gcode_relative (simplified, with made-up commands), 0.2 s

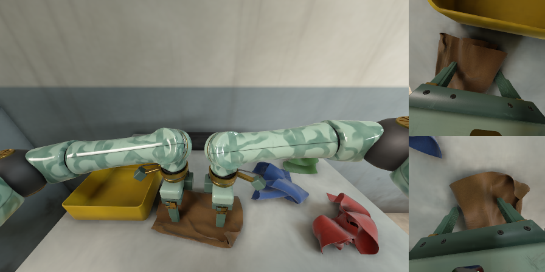R 463 -46 855, 0 0 -100, -100 8 0, 88. L 475 75 855, 0 0 -100, 100 -8 0, 88. Base. Head 0 32. Camera 226 0 1243, 85 0 -52, 0 -100 0

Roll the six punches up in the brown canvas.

T1 G91 G1 X-0.4 Y0.0 Z-1.2
